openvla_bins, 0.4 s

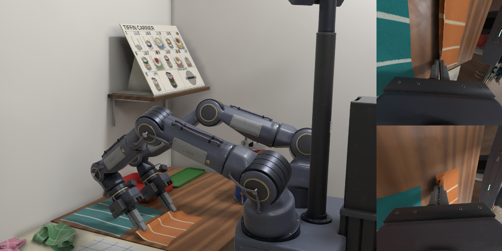R -59 294 1699, 56 81 -16, 67 -56 -48, 2. L -147 325 1534, 56 81 -16, 67 -56 -48, 2. Base. Camera 625, 1 -98 -18

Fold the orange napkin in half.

128 128 128 128 128 128 33 128 128 127 128 128 128 33 128 128 128
